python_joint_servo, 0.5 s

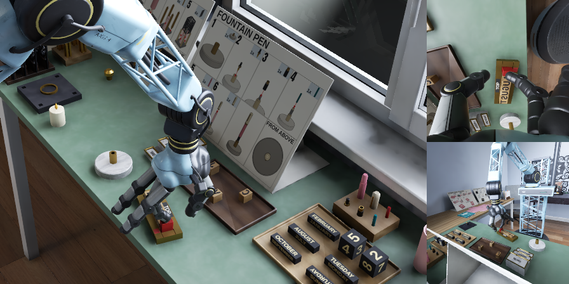R joints 25 49 26 103 -31 39 -146, 711 -61 63, -5 1 -100, -97 26 5, 32, tips 0 -29 176, 30 125 156, 0 26 177, -30 125 156. Torso joints 497. Camera 65 -954 1113, 50 61 -62, 79 -61 4
arm.servo_j([0.429, 0.850, 0.451, 1.789, -0.542, 0.680, -2.546])
arm.gripper.move(0.032)
arm.move_thumb(0.000, -0.029, 0.176)
arm.move_index(0.030, 0.125, 0.156)
arm.move_middle(0.000, 0.026, 0.177)
arm.move_ring(-0.030, 0.125, 0.156)
torso.move(0.497)

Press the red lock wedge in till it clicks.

arm.servo_j([0.424, 0.862, 0.444, 1.787, -0.549, 0.669, -2.541])
arm.gripper.move(0.031)
arm.move_index(0.030, 0.125, 0.157)
arm.move_middle(0.000, 0.026, 0.179)
arm.move_ring(-0.030, 0.125, 0.157)
